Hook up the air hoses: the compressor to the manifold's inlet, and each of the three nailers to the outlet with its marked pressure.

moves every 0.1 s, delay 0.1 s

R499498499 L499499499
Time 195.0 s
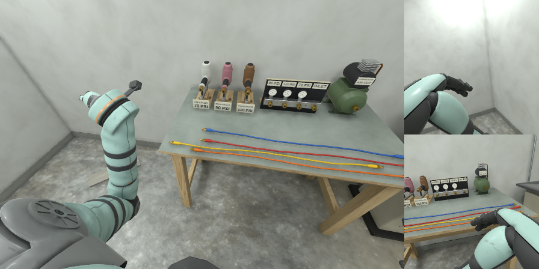C543 R602605273446565554568496574080t513490603i520589604m505590605e595607166 L425568355485567573592536485081t513510603i520411604m505411605e437617301 E528540

hold
Li501500500
Lm501500500
Li502500500m502500500
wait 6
Ri501500500
Rm501500500
Ri502500500m502500500
hold
hold
hold
hold
hold
R499495499e511481491 L499495499e511499499
R499488499e526451481 L499488499501500499500e543495495
R500483499e529434481 L500482499e575486490
R501485499e525436488 L500483498e588475485
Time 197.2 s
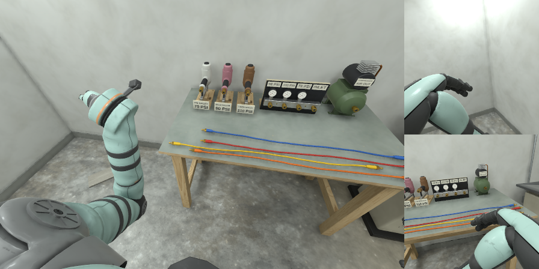C542 R603604274446565554568496574080t513490603i520589604m505590605e604591161 L426567356487567573593535485081t513510603i520411604m505411605e457616300 E528540

R500492499e519449493 L500491499e583471483
R499497499e512471497 L500499499499499502500e555480488
Re505490499 Le522493495
hold
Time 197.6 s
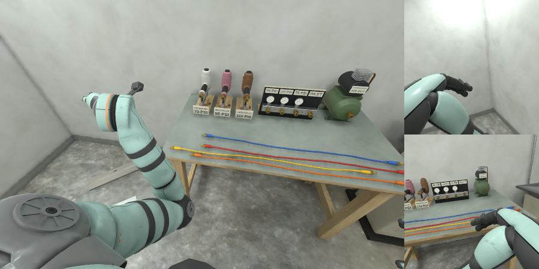C542 R603606276445564554568496573080t513490603i520589604m505590605e609581161 L426568357486567573592536485081t513510603i520411604m505411605e480612297 E528540

hold
hold
L499498499 B502499501
B509498503
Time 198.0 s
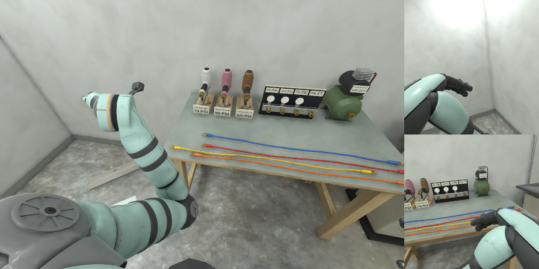C542 R604605275446565554568496573080t513490603i520589604m505590605e611581161 L426568357485567573592536485081t513510603i520411604m505411605e481612297 E528540

B517496506
B526493509
B534491512
B541489514
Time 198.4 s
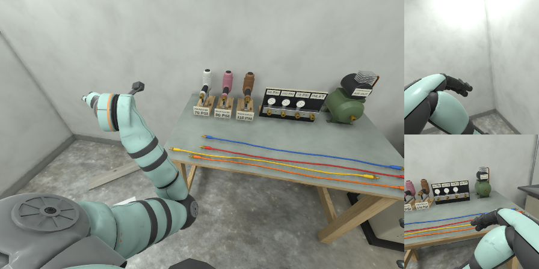C542 R604605276446564554568496573080t513490603i520589604m505590605e613581165 L427568358485567573592536485081t513510603i520411604m505411605e483612300 E528540

B548487517
B553486519
B557485520
B561485521
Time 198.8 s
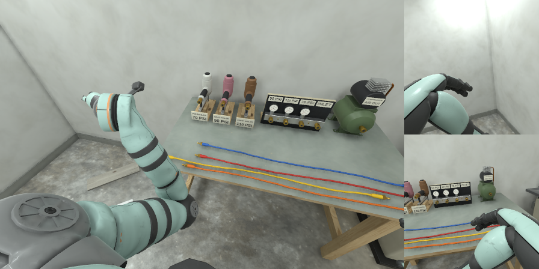C542 R604605276446564554568496573080t513490603i520589604m505590605e613581165 L426568357485567573592536485081t513510603i520411604m505411605e483612300 E528540

B565484523
B566483523
B566483523
B565484523
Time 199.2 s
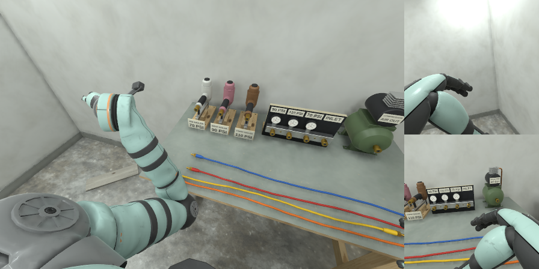C542 R603605275446564554568496573080t513490603i520589604m505590605e613581165 L426568357485567573592536485081t513510603i520411604m505411605e483612299 E528540

B563484522
B560484521
B556486520
B551487518
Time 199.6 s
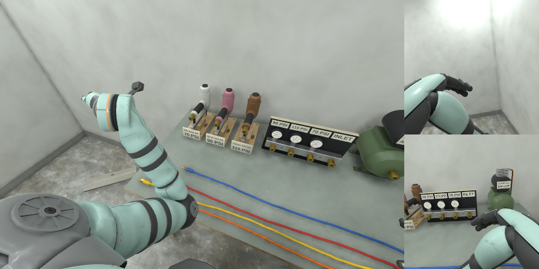C542 R603605275445565554568496573080t513490603i520589604m505590605e612581163 L426568357485567573592536485081t513510603i520411604m505411605e482611299 E528540

B544488516
B538490513
B530492510
B522494508
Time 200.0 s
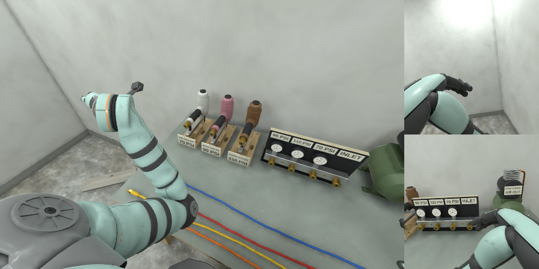C542 R603605275445564553568496574080t513490603i520589604m505590605e610581161 L426568357485567573592536485081t513510603i520411604m505411605e480611297 E528540

B514497505
hold
hold
hold
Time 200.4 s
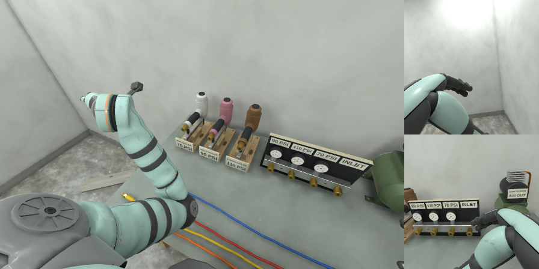C542 R603605275445565553568496574080t513490603i520589604m505590605e609581159 L426568356485567573592536485081t513510603i520411604m505411605e480611296 E528540

hold
hold
hold
hold
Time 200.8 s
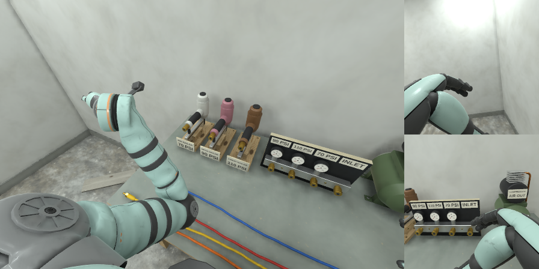C542 R604605276446564554568496574080t513490603i520589604m505590605e610581161 L426568357485567573592536485081t513510603i520411604m505411605e481612297 E528540

hold
hold
E498501
E481505
